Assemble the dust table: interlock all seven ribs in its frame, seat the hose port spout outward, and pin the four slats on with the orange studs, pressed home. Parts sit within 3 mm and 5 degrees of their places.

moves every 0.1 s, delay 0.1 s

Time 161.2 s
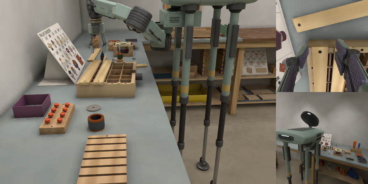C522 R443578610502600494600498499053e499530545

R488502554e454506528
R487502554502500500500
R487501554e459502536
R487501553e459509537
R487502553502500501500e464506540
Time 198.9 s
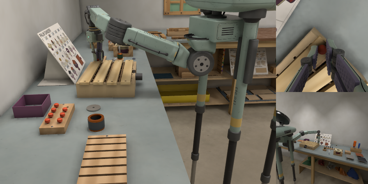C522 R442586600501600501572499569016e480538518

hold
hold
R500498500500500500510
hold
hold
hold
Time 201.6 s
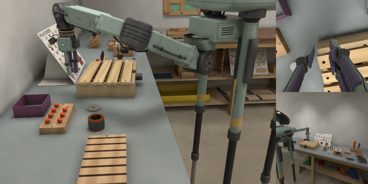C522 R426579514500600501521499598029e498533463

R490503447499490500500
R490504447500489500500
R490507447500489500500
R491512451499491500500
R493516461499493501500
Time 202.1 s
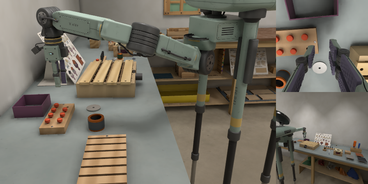C522 R421582485501600501501499600029e504535455

R495518475499495501500
R498516488
R499512497
R500508500500500500500
R500504501
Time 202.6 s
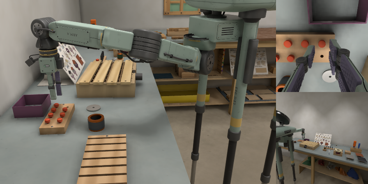C522 R419590476500600500496500600029e506540451

R500502500
hold
hold
hold
R500508500
R500516500
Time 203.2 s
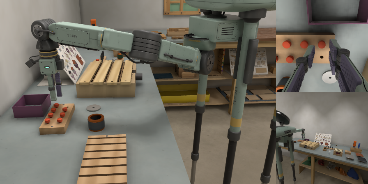C522 R419590476500600500495500600029e506540451

R500518500
R500513500
R501508500
R500505500
hold
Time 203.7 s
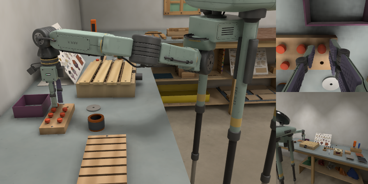C522 R419597476500600500495500600029e506543449

hold
R500500500500500500471
hold
hold
hold
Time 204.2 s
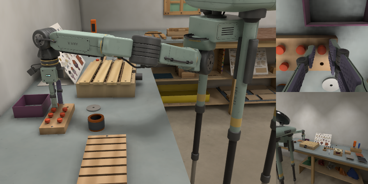C522 R419598476500600500495500600024e506544449

hold
hold
hold
hold
hold
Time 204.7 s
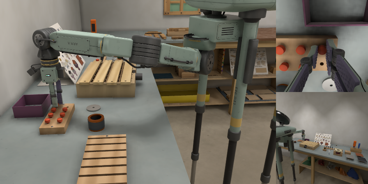C522 R419598476500600500495500600016e506544449

hold
R500489500
R500476500
R500461501
R502453504
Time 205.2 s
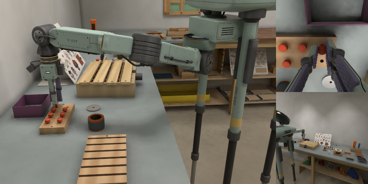C522 R419593476500600500495500600016e506541450

R506458520
R511472537
R514485548
R516493552500501500500
R517498553
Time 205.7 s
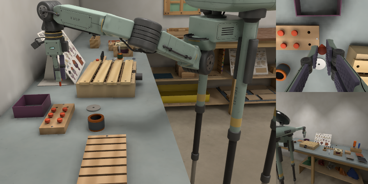C522 R423575489500600500495500600016e506532456

R517499553501501499500e490502509
R516500552501501499500e486508510
R515501552e487504513
R516500552500501500500e487498517
R516499553
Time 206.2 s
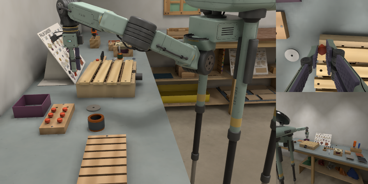C522 R432575517500600500497500600016e501532461

R516500553
R516500553501501499500e481507524
R516500552e480510525
R516500553501501500500e483504529
R516500553
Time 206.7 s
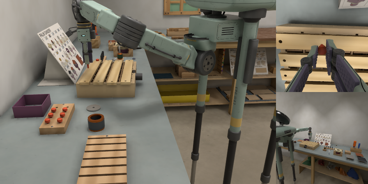C522 R441575546500600500499500600016e492532474

R517500553500501500500
R516500553
R516499552
R516500551501501500500
R516501551
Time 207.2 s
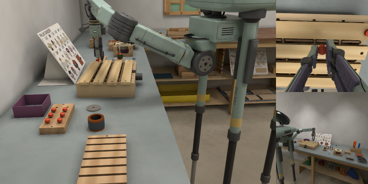C522 R450575574500600499500501600016e486530493

R514502548
R513503543500501501500
R510504531
R506505520
R502506509501500500500
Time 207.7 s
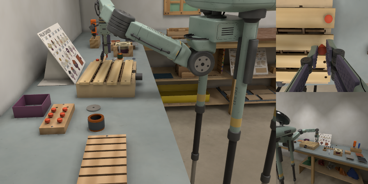C522 R457576598500600499502501600016e483530513

R501506503
R500504499
R500502499
hold
R500501500
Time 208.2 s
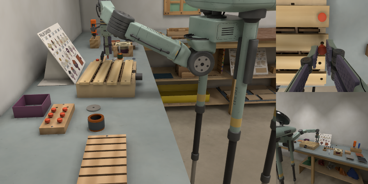C522 R458578600500600500502500600016e483531514

hold
hold
R499502500501500500500
R499505500502500500500
R500507500
R501507500
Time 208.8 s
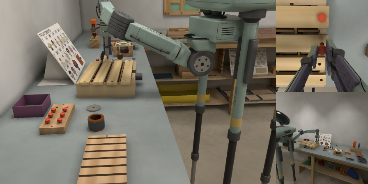C522 R457579600500600501502499600016e482532513

R500506500
R500505500
hold
R500501500
hold
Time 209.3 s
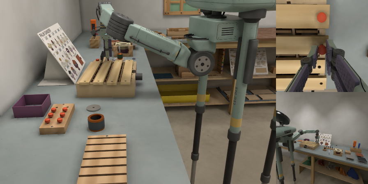C522 R457582600500600502502498600016e482533512

hold
R500502500
R500505500
R500508499
R500509499
R500509500
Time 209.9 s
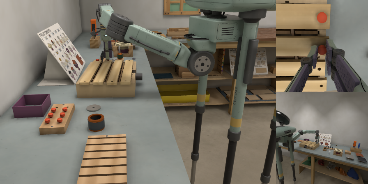C522 R457585600500600502502498600016e481533512

R499509500
R500509500
R500512500
R499514500
R500515500
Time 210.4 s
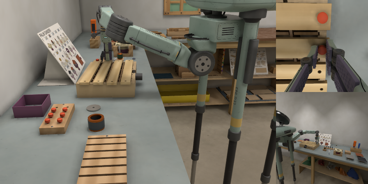C522 R457587600499600502502498600016e481534512

hold
hold
R500511500
R500508500
R500503500
R500499500
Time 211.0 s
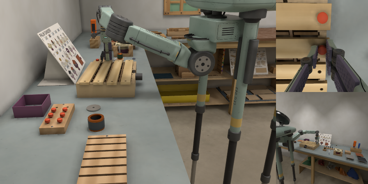C522 R457587600499600502502498600016e481534512

R500498500
hold
hold
R500500500
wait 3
R500500500500500500510
hold
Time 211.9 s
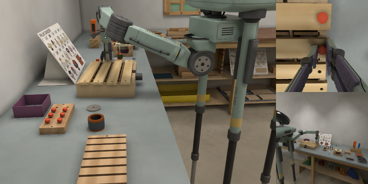C522 R457587600500600502502498600016e481534512

hold
hold
hold
hold
R500488500e499502502
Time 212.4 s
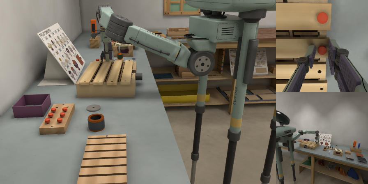C522 R457586600500600502502498600026e481534512

R499477496e499503501
R496475480500500500503e501499487
R492479463e504495471
R490486451499499500500
R490495447
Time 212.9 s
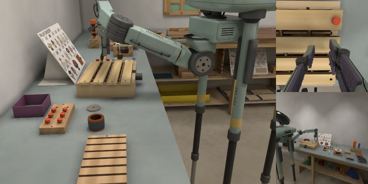C522 R455576589499600502502498600029e482534506

R489501447
R489503447500499499500
R489503447
R489502447499499500500
R489502446
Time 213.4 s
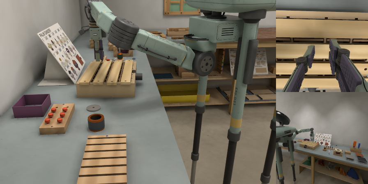C522 R449576560500600502500498600029e487535482

R489503447
R489503447499499499500
R489503447e516510469
R490502447
R489503446500499500500
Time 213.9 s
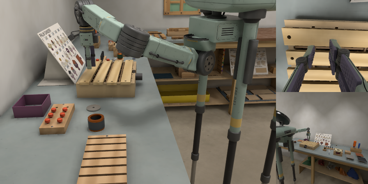C522 R444578532500600501499499600029e496538463

R489503446
R489503447499499500500
R489502446
R490502447499499500500
R489503446
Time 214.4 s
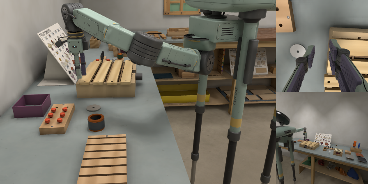C522 R438579503500600501497499600029e506542450

R489504447e517495488
R489505446499499500500e516493490
R490506448
R491511454
R492516460
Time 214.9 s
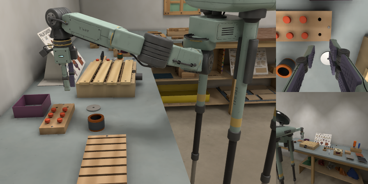C522 R432582475501600501496499600029e513542444

R495517476
R498516490499499500500
R499512497
R499508500
R500504500
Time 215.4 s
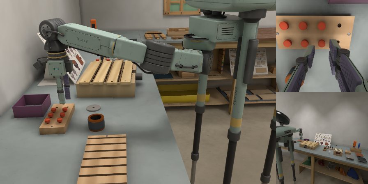C522 R430589466501600500495500600029e515546441

R500503500
hold
hold
hold
R500507501
R500515500
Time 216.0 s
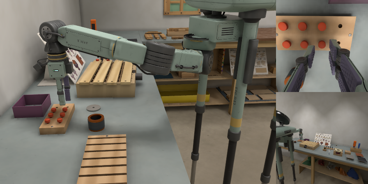C522 R430591466501600500495500600029e515547441

R500517500
R500513500
R500508500
R500505500
hold
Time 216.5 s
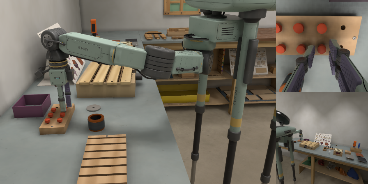C522 R430597466501600500495500600029e515550440

R500501500500500501500
R500500500500500501471
hold
hold
hold
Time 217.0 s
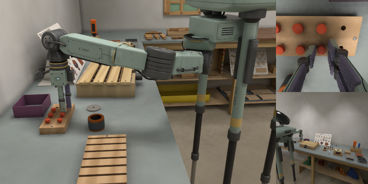C522 R430598466500600500495500600021e516551439

hold
hold
hold
hold
hold
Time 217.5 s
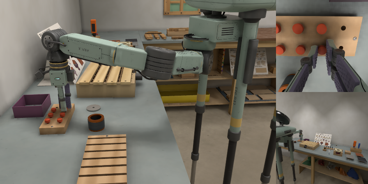C522 R430598466500600500495500600016e516551439

hold
R500489500
R500476500
R500461501
R502454504
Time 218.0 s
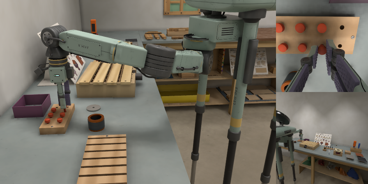C522 R430593466500600500495500600016e516548440

R506459519
R511471536500501500500
R515485547
R516493552
R516497553501501499500
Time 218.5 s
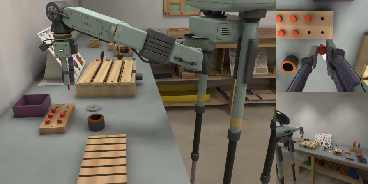C522 R435575479499600500496500600016e515538444

R517499554
R517500553
R516500553500501500500
R516500552e485497515
R516500553e484496517
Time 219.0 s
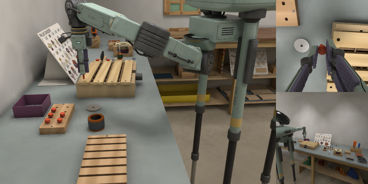C522 R443575507500600499497501600016e510534450

R516500552501501499500
R517500552
R517500552
R517500553e482495527
R516499551500501500500e476506529
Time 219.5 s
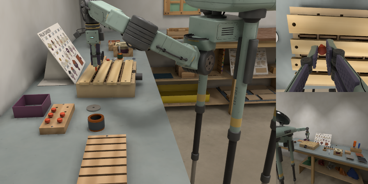C522 R452575535500600500498500600016e501531461

R516499552e475507532
R515500552501501500500
R516500553
R517500552e485496539
R517500552500501500500e481507542
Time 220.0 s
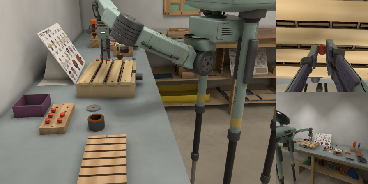C522 R461574563500600500500500600016e490531479

R516500551e482509544
R515501551
R515502548501501501500
R513503542
R509504530
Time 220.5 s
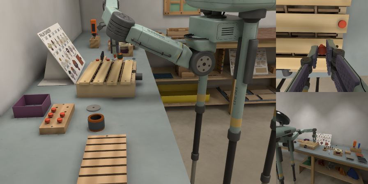C522 R469575590500600499501501600016e483532503

R506506519
R503506508
R501506502
R500504500
R500503500
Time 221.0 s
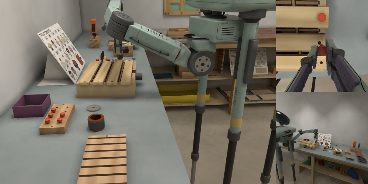C522 R472578600499600500502500600016e482532511

hold
hold
hold
R500502497
R500505495
R499506496
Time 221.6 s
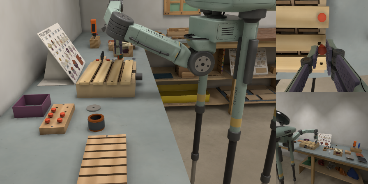C522 R472579599500600500502500600016e482533510

R500506498
R500506500
R500506500
hold
hold
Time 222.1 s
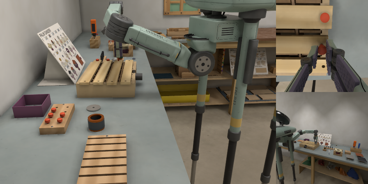C522 R472582598500600500502500600016e481534509

hold
R500500501
R500500503
R499501504
R499501503
R500502502
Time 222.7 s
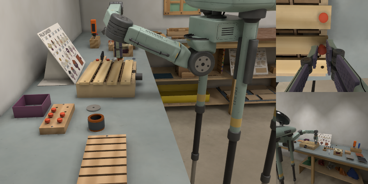C522 R472582599500600500502500600016e481534510

R500504501
R500505500
R500505499
hold
hold
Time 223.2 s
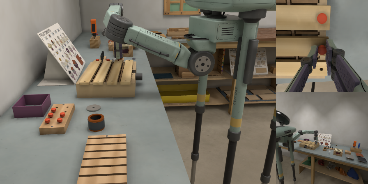C522 R472584600500600500502500600016e481535510

hold
R500502500
R500505500
R500508500
R500509500
R500509500
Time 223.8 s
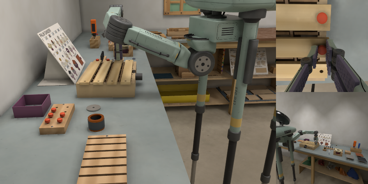C522 R472586600500600500502500600016e481536510

R500511500
R500513500
R499514500
hold
hold
R500511500
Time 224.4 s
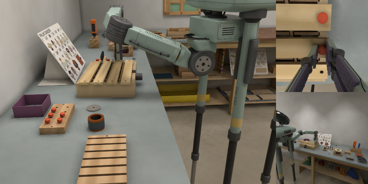C522 R472587599499600501502499600016e480536510

R500507500
R500503500
R500499500
R500498500
hold
hold
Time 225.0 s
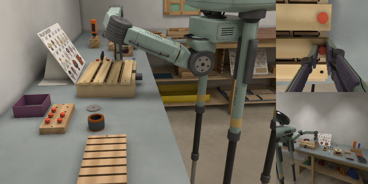C522 R472587599499600500502500600016e481536510

R500500500
hold
hold
hold
R500500500500500500510
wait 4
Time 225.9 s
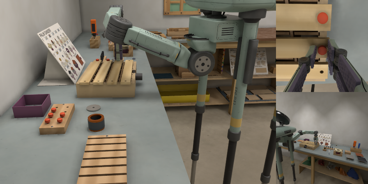C522 R472587599499600501502499600026e481536510

hold
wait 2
R500488499
R498476496500500499503
R492473480
R484478462
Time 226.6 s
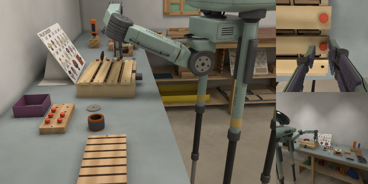C522 R472580598500600501502499600028e481534509

R481488451
R480496448
R479501447499499500500
R479502448
R479503447499499500500e511511459
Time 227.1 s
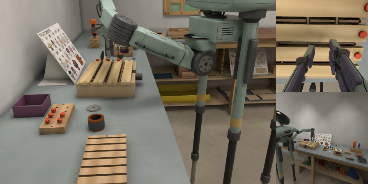C522 R461576572500600501501499600029e486533489

R479503446
R480503448500499500500
R479502447
R479502447499499500500
R479503448
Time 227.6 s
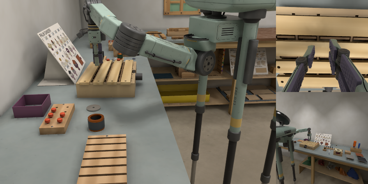C522 R450577543500600501499499600029e493538468

R480503448
R479502446500499500500
R480502448500499500500
R480503448
R479503448499499500500e516496486
